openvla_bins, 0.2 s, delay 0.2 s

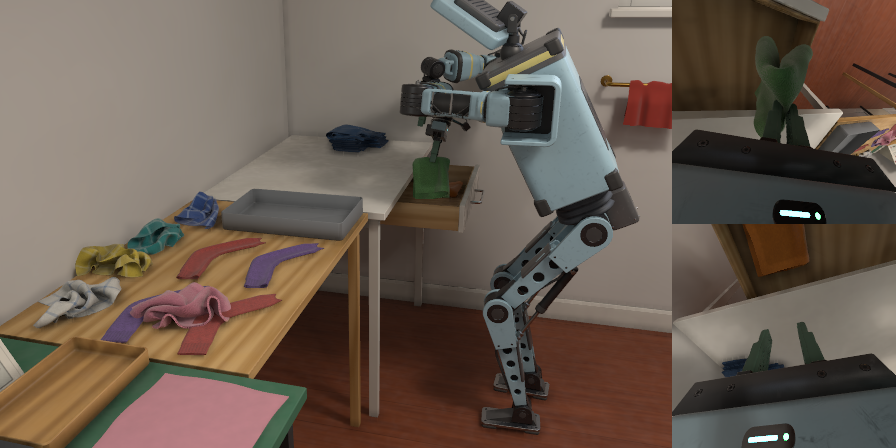R 329 -391 2550, -14 90 40, -31 35 -89, 37. L 331 -221 2269, -22 98 2, -23 -3 -97, 9. Base. Camera 1489, -2 -93 -36

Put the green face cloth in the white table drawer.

128 128 128 128 128 128 86 128 138 130 128 128 128 11 128 128 128
